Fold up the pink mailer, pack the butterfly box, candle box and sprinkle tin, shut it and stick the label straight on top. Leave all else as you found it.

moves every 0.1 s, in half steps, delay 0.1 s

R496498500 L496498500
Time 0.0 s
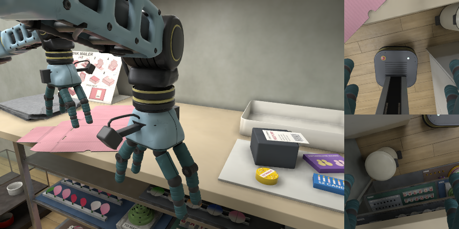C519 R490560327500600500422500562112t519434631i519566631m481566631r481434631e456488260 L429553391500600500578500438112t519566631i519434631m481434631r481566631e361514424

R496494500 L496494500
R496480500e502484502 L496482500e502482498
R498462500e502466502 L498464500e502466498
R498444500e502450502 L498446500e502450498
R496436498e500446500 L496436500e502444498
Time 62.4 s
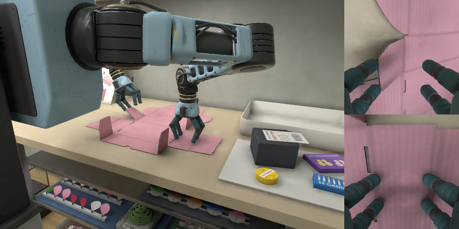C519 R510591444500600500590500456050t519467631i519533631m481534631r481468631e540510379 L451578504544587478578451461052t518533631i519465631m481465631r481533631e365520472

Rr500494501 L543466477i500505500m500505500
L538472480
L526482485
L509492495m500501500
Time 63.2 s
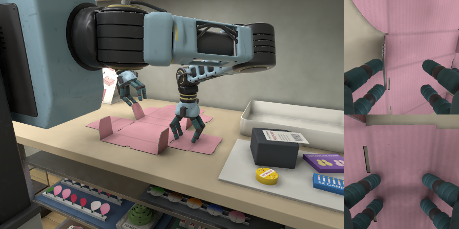C519 R511591444500600500590500456050t519467631i519533631m481533631r481467631e540510379 L457573501544587478578450461047t518533631i519469631m481470631r481533631e368518472

L443552526
L453560521m500499500
L470548513500500500500
L485526506
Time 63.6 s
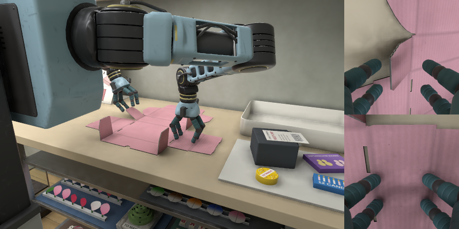C519 R511591444500600500590500456050t519467631i519533631m481533631r481467631e540510379 L447582506545587478578450461049t518533631i519468631m481467631r481533631e363521471

hold
hold
hold
L511512495
L521520490
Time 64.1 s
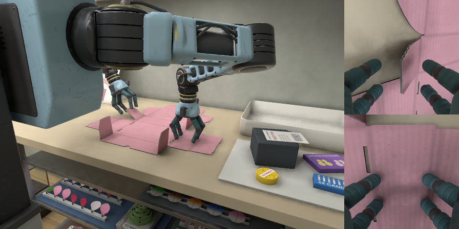C519 R511591444500600500590500456050t519467631i519533631m481533631r481467631e540510379 L446584506545587478578450461049t518533631i519468631m481467631r481533631e363522471

Rr500494500 L534520484
L543504478
L541480478
L538456480
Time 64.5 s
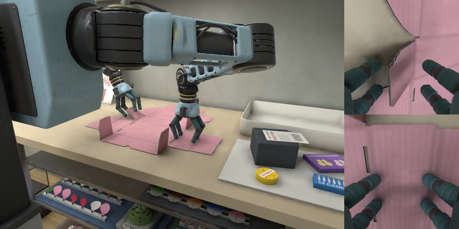C519 R511591444500600500590500456049t519467631i519533631m481533631r481465631e540510379 L451587504544587478578450461049t518533631i519468631m481467631r481533631e366524471

Rt500499500 L545442477
Rt500499501r500498501 L560440470
Rr500499501 L575454462497502494500
L583474457493502487500
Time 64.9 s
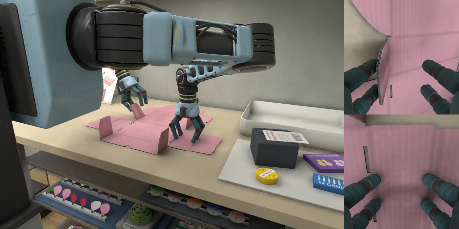C519 R510591444500600500590500456049t519467631i519533631m481533631r481464631e540510379 L458579501545587478578450462050t518533631i519467631m481467631r481533631e370521472

Rr500500501 L581504459490500479500
L571528461487500472500
Rr500501500 L553548472485500470500
L536554480485498470500
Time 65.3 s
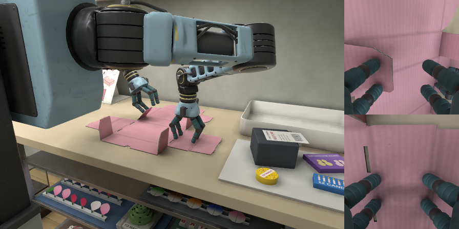C519 R510591444500600500590500456049t519467631i519533631m481533631r481464632e540510378 L472577494552581473572441464050t518533631i519466631m481467631r481533631e377523471

Rt500498500r500502500 L519542488490498479500i500501499
L509518493
Rr500503500 L500480496502500502500
Rt500498500 L495446493507500513500
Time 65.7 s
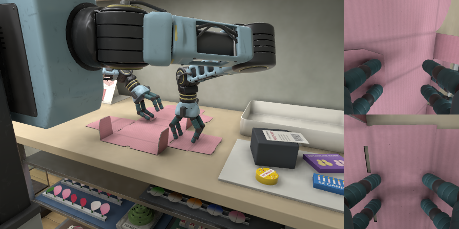C519 R510591444500600500590500456049t519467631i519533631m481533631r481464631e540510378 L477584491563571469564430468049t518533631i519467631m481467631r481533631e379531468

R500504498r500504500 L481414488512500521500
R500494498 L460402482515500530500i500500501e463420526
R502474496502500502500 L420426477517500532500
R509454493504500504500r500504500 L380462475514500534500
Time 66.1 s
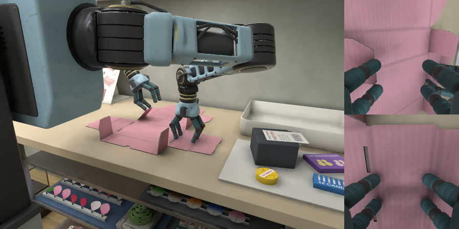C519 R511591444500600500590500456051t519466631i519533631m481533631r481466631e540510379 L473571489553580474572441464049t518533631i519467631m481467631r481533631e375522471

R526452483508500515500t500501500r500501500 L350494472515502532500
R547464471513500526500r500499500 L340508474513502530500
R569482461518500538500 L341522483510502523500
R583494457521500545500 L348536495
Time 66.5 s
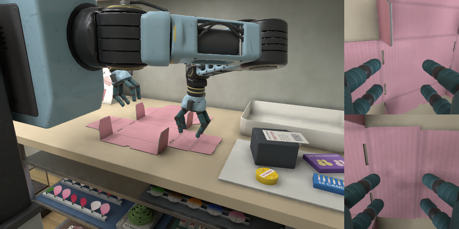C519 R514585442493600504590508456050t519466631i519533631m481533632r481468631e542508371 L453569486540590481580455460049t518533631i519467631m481467631r481533631e358514472

R587500455523502547500 L354554514498500502500
R583500459522502543500 L362568529493500493500
R564500467519502532500 L382566533491500489500
R543500478514500522500 L408554530493502489500
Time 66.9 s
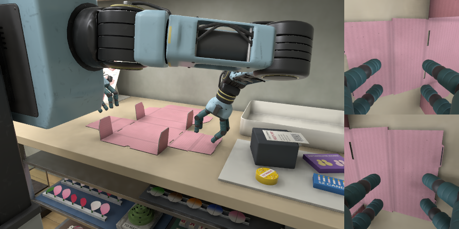C519 R529584435465592517582539459050t519467631i519533631m481533632r481467631e544510353 L425578488538591481581457460049t518533631i519467631m481467631r481533631e338515465

R522502486 L446532518
L475516509498500496500
R502500496500500502500 L492504501
hold
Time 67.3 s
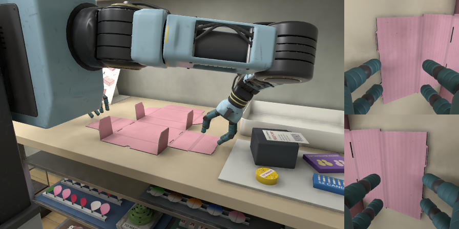C519 R533584433458588521579547461050t519467631i519533631m481533632r481467631e544510349 L416584491542588479579453460049t518533631i519467631m481467631r481533631e332517461

L498498498
hold
hold
R496516500 L500516496
R494532501 L502532496
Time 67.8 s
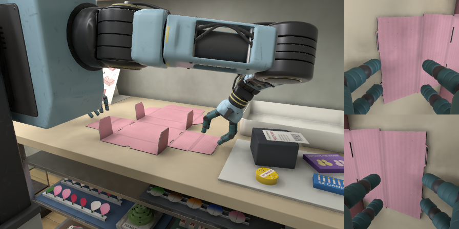C519 R533584433458588521579547461050t519467631i519533631m481533632r481467631e544511349 L416584491542588479579453461049t518533631i519467631m481467631r481533631e331517461

R492532503 L507534495
R489520505 L509522495
R487508505 L511508493
R485502504m500501500 L513502491i500499500e513496509
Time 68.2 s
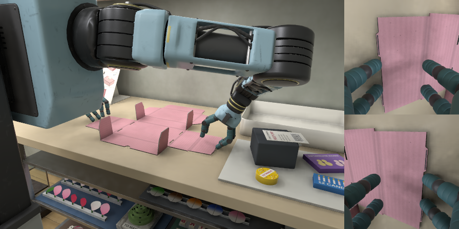C519 R532588434458588521579547461050t519467631i519533631m481532631r481467631e544512351 L417588491542588479579453461048t518533631i519468631m481467631r481533631e333518461

R485502504 L513502491
R485500504 L513500491500500500500i500498500
R487498505m500501500 L511498493
R489494505 L511494493m500501501
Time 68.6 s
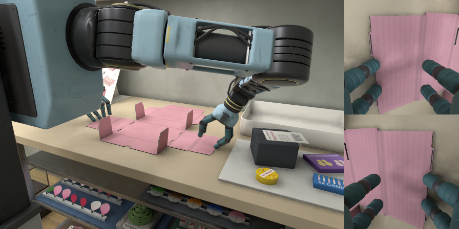C519 R530588434459589521579546461051t519467631i519534631m481535631r481467631e544512352 L419588490542589480579454460052t518533631i519465631m481466631r481533631e334517462

R492486503 L509486495i500502500
R492474503m500497500 L507474495i500503500
R488456503i500496500 L509456493i500505500m500505500
R481444506i500495500m500495499 L515444488i500506500m500507500
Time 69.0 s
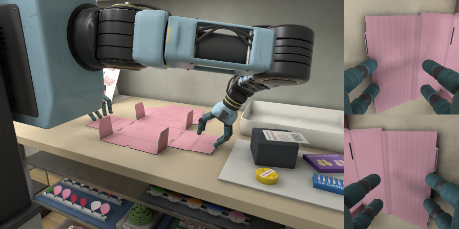C519 R530586435458589521579546460054t519467631i519537631m481537631r481467631e544512352 L420586490541589479579454460054t518533631i519462631m481462632r481533631e334517463

R471438511i500493500m500493499 L526438483i500507500
R460440516i500492500m500491499e501484506 L536440480i500509499m500509499
R453448521i500490500e502482516 L543448477i500510499m500510499
R451458521i500489500m500490500 L545460475i500510499m500511499
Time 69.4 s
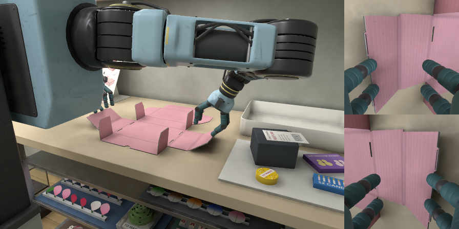C519 R527577436459589521579546460055t519467631i519538631m481538631r481467631e544509351 L423577488541589480580454460054t518533631i519462631m481462632r481533631e334514463

R462476516i500489499m500490499 L534476480i500510499m500511499
R479492508i500489499m500496500 L517492488
R507508493i500490499m500502500 L492508503
R530520481m500504501 L468520515
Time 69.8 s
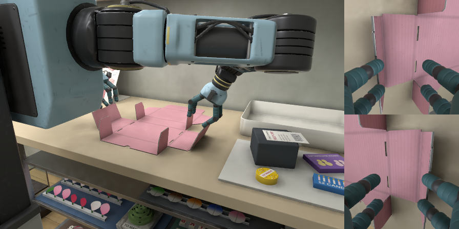C519 R521571439459589521579546460048t519467631i519531631m481529630r481467631e544507352 L429571485541589479579454460045t518533631i519472630m481471630r481533631e337513465

R545534475i500496500 L451534521i500500501m500502500
R551540473i500504501 L445540524i500496501m500496501
R549548473i500506501 L447548522i500494501m500494501
R543552475 L455552521
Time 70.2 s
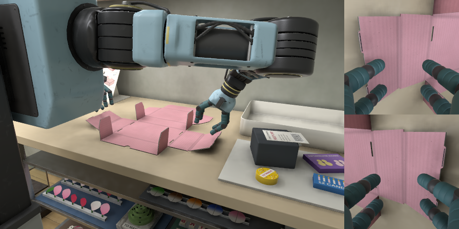C519 R528577436458588521579547461045t519467631i519528631m481532631r481467631e544508350 L421577489542588479579453460046t518533631i519471631m481472631r481533631e333514463

R530554481i500504500 L468554515
R519550490 L479550508m500498500
R507540495 L490540503
R500528498 L496530500
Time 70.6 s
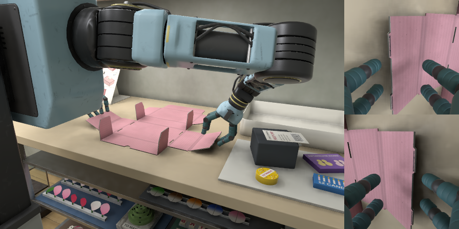C519 R533585433457588521579547461050t519467631i519533631m481532631r481467631e544511350 L416585491542588479579453461049t518533631i519467631m481468631r481533631e332517461

R498516498
hold
hold
Rm500502500
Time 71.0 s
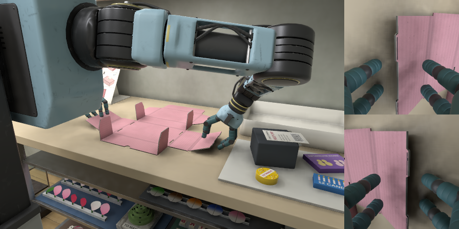C519 R534588433458588521579547461049t519467631i519532631m481531631r481467631e544512351 L416588491542588479579453460049t518533631i519468631m481468631r481533631e332518461

Li500498500m500498500
Ri500502500m500503500
R492500501i500503501 L505500494i500497500
R485494504m500504501 L513496491m500497500
R475492509i500503501 L521492488m500497501
R466492514 L530492483
R466488514502500500500i500501500m500502500 L530488481502500498500m500500501
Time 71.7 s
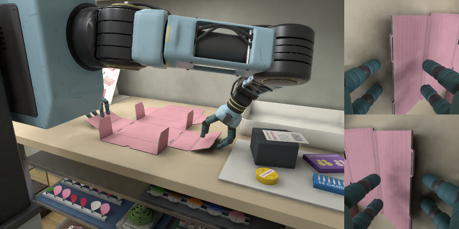C519 R532588433458588521579547461051t519467631i519534631m481534631r481467631e544512351 L418588491542588479579453460050t518533631i519466631m481466631r481533631e333518462

R469478511506500497500i500499500m500499500 L526478483506500497500i500501500m500501500
R475460507513500495500 L520460484511500493500
R475440503515500494500 L518440484515500492500
R471424507517500492500 L522424480517500492500
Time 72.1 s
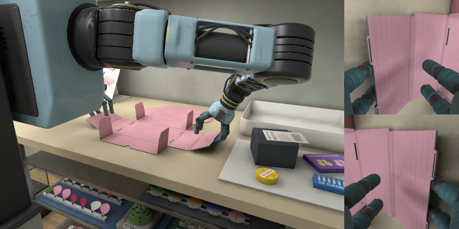C519 R527585436459588524580547462051t519467631i519534632m481534632r481467631e544511351 L422585488543588482578453459051t518533631i519466631m481466631r481533631e333517462

R460412512519500490500 L533414475519500490500m500501500
R445410520517500492500i500498499 L548410469515500492500e501472506
R432414529 L562414465511502493500i500502500
R420424535506500499500 L577424458
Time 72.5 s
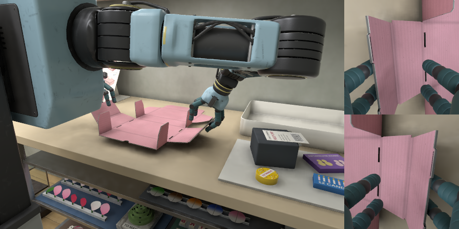C519 R523573438464588532582546466052t519467631i519535632m481534632r481467631e544508345 L426573485547588490577454455051t518533631i519466631m481467631r481533631e331513461

R411436543e506484553 L585438455i500504500
R406452546i500496500e505484563 L592452452
R402466546m500498500e500484574 L594466450
R422476536i500499500m500497499 L575474458m500501499
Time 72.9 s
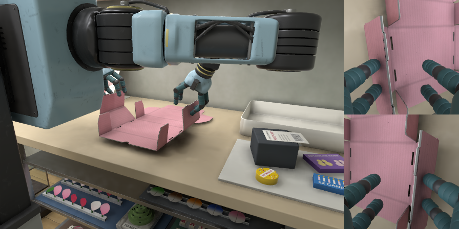C519 R507560445465587535583546467050t519467631i519533631m481535632r481467631e544505352 L442560478548587492575454453050t518533631i519467631m481466631r481533631e340511467

R454478519i500501500 L543478475i500501500m500502499
R490472501m500497499 L505472492i500499500
R511460489500500500500m500497499 L479462504
R512458485496500496500 L468460501502498504500m500502500
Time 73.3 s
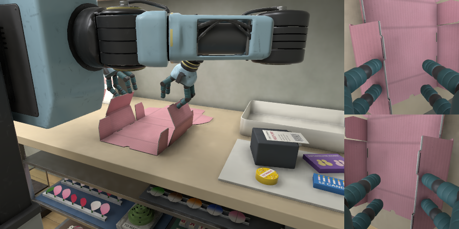C519 R498556450465587535583546468050t519467631i519532631m481534631r481467631e544504359 L451556473548587492575454453049t518533631i519468631m481466631r481533631e348510470

R497470490491500491500 L465470490503498512500m500502500
R470496495482502484500 L463492470503498525500
R443522502474502477500m500501501 L465518450504498535500m500500501
R423542506469504470500 L465536432505496543500m500499500
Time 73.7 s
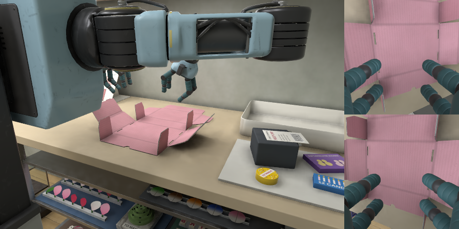C519 R499551448468589532584543466050t519467631i519533631m481532630r481467631e544502360 L446551472545589494577457453049t518533631i519467631m481467631r481533631e346507469

R415550507467504468500 L466546424505496547500e552486518
R413552507469504468500 L466548424505496545500e561486515
R417550505469504468500 L468548424505496543500
R427544504475502473500 L473540435506498537500
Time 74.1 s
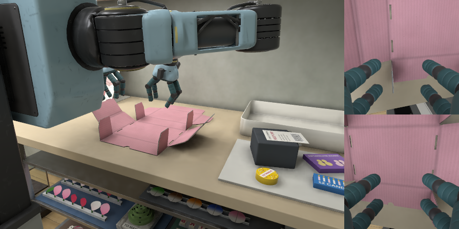C519 R486559449486598514589519458050t519467631i519533631m481533631r481467631e539499380 L440558460520598497587481454049t518533631i519467631m481467631r481533631e353504472

R445530504482502480500 L479528451503498528500
R466518500489500489500 L487516470502500518500
R484508498 L494508483
R494502497
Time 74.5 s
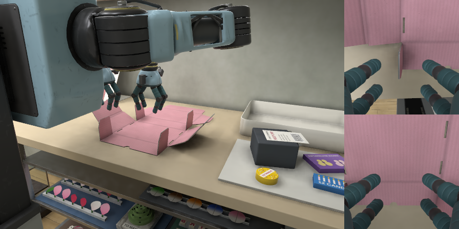C519 R476565449499600501590501455050t519467631i519533631m481533631r481467631e530499396 L435564452502600500589499455049t518533631i519467631m481467631r481533631e362504473

R498500498500500500500
hold
hold
R498506496t500494500i500506500m500506500r500494500e498496502 L494510495504500498500t500495500i500505500m500505500r500495500
R499514492t500483500i500518500m500518500r500482500 L493524493509500495500
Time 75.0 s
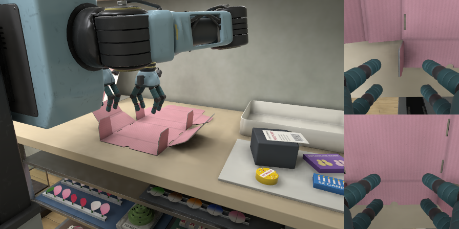C519 R475566449500600500590500456050t519467631i519533631m481533631r481467631e529499397 L435564451500600500589500455049t518533631i519467631m481467631r481533631e362504473

R499524492t500479500i500521500m500521500r500479500 L493542493517500492500t500495500i500505500r500495500
R499532494i500517500 L495554493521500490500t500495500i500505500m500505500r500495500
R500540496r500491499 L497558494521500488500t500495500i500505500m500505500r500495500
R500544498 L499554494519500490500t500495500i500505500m500505500r500495500
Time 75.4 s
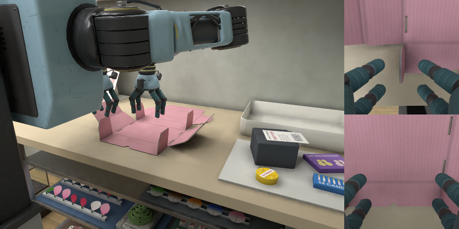C519 R475569449500600500590500456088t519447632i519551631m481551632r481449632e529500397 L434570450503600508589500455039t518527631i519472631m481472631r481528631e362506473

R500546498 L499546494515500492500t500495500i500505500m500505500r500495500
R498546498 L498534496511500495500t500495500i500505500m500505500r500495500
R498546498 L498520498506500497500t500495500i500505500m500505500r500495500
R498544498 L498508498t500495500i500505500m500505500r500495500
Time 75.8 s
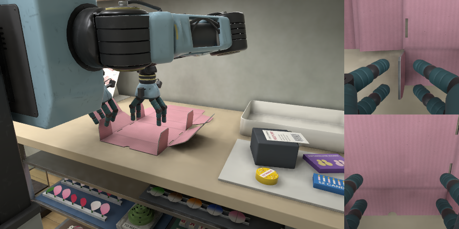C519 R475577449500600500590500456094t519445631i519555631m481554631r481445631e529503397 L434579450508598517589501455026t518521631i519478631m481477631r481523631e362510473

R500540498 Lt500495500i500505500m500504500r500495500
R500538498 Lt500495500i500505500m500504500r500495500
R500534498 Lt500495500i500505500m500504500r500495500
R498530498 Lt500495500i500505500m500504500r500495500
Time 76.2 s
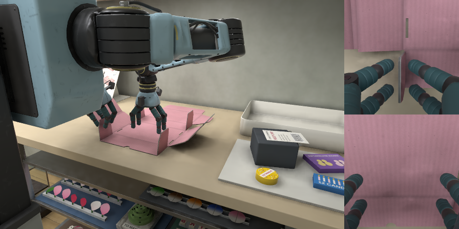C519 R475584449500600500590500456094t519445631i519555631m481554631r481445631e528507398 L434580450509598519589500455015t518515631i519484631m481482631r481517631e362511473

R498526498 Lt500495500i500505500m500504500r500495500
R498520498 Lt500495500i500505500m500504500r500495500
R500518498 Lt500495500i500505500m500504500r500495500
R500514498 Lt500495500i500505500m500504500r500495500
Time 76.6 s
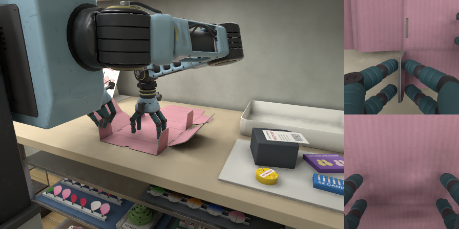C519 R475589449500600500590500456094t519445631i519555631m481554631r481445631e528509399 L434580450509598519589500455003t518509631i519489631m481487631r481511631e362511473

R500516498 Lt501500500i500501500m500504500r500495500
R498516498 Li500500499m500504500r500495500
R498516498 Lt500501499m500505500r500499500
R500518498 Lt500492497i500511496m500508497r500491496
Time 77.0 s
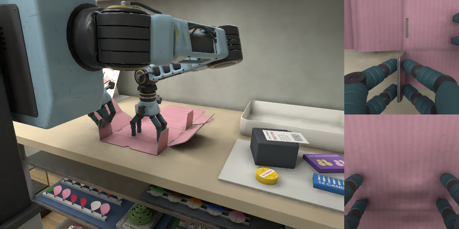C519 R475592449500600500590500456094t519445631i519555631m481555631r481445631e527510399 L434580450509598519589500455002t519507632i519490632m481491631r481508632e362511473

R500518498 L502500502494500503500t500482491i500526486m500522487r500477486
L505500507487500507500t500475485i500536475m500533475r500465474
Ri500499500r500499500 L508496515477500512500t500475483i500538471m500535472r500463471
L512492521468500517500i500537472m500535473r500464472
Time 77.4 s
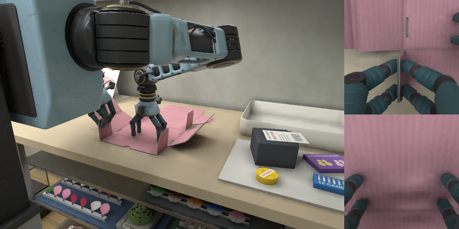C519 R475592449500600501590500456094t518445631i519556631m481555631r481446631e527511399 L434580450508598516589500455000t519505630i519492631m481493631r481506631e362511473

L515492528462500520500t500476484
L517492530457500522500t500476485r500465473
Rt500499499 L519494530457500522500
L519498530457500522500
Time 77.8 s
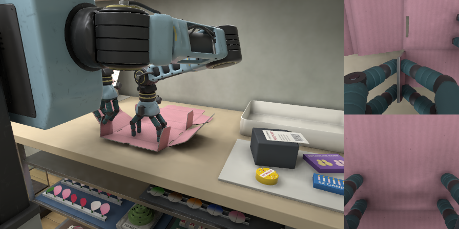C519 R475592449500600501590500455094t518445631i519556631m481555631r481445631e527511399 L436578453497600496589501455000t519504630i519492631m481493631r481505631e364511473

Ri500498501 L519500530457500522500
Rt500499500r500498501 L517502528460498520500
Rm500499501 L514502520470498515500
hold
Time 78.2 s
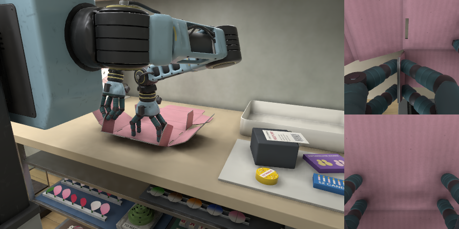C519 R475592449500600500590500455095t518445630i519556631m481555631r481446631e527511399 L438578458485595472589500455000t519504630i519492631m481493631r481505631e371513473

L504502504
Rt500501501r500498500
L500502500500500500500
hold
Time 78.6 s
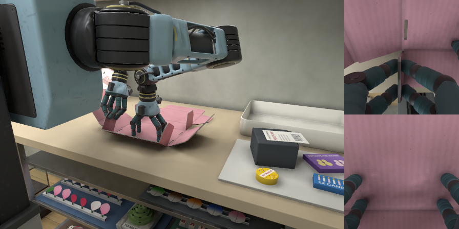C519 R475592449500600500590500455095t518445631i519556631m481555631r481445631e527511399 L439578459482592465589500455000t519504630i519492631m481493631r481505631e374514473

Ri500497501 Lt500505499i500504496m500534474
Lt500511499i500494499
Rt500501500 Lt500509497
Lt500511498i500494499
Rr500497500 Lt500515501i500492499
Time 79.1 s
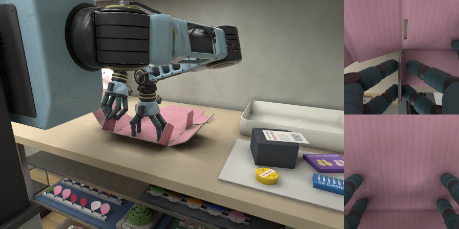C519 R475592449500600500590500455095t518445631i519556631m481555631r481445631e527511399 L439578458482592465589500455009t519513628i519488630m481493630r481505631e374514473

Rm500499501 Lt500511503i500490501
Lt500506503i500488501
hold
Rr500497499
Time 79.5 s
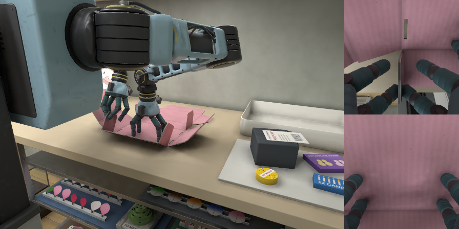C519 R475592449500600500590500455095t518445631i519555631m481555631r481445631e527511399 L439578458482592465589500455032t519525631i519477630m481493630r481505631e374514473

Rt500501499i500497500
hold
Rt500501500
hold
Ri500497501
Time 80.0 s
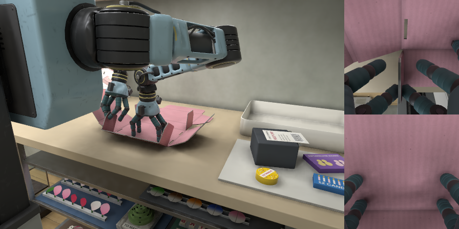C519 R475592449500600500590500455093t519445631i519554631m481555631r481445631e527511400 L439578458482592465589500455036t519525631i519473630m481493630r481505631e374514473

Rr500497500 L502500504
L505502509504500498500
L508502515509500495500
Rm500499500 L512502523515500494500
Ri500498500 L515502530519500490500
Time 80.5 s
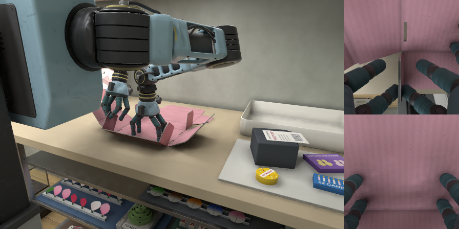C519 R475592449500600500590500455093t519445631i519554631m481555631r481445631e527511400 L440578459483593466589500455036t519525631i519473630m481493630r481505631e374514473

L516504536523500488500
Rt500500501 L518506538526500487500
Ri500499501 L518510538528500487500e498486502
L518514536528500487500e496486502
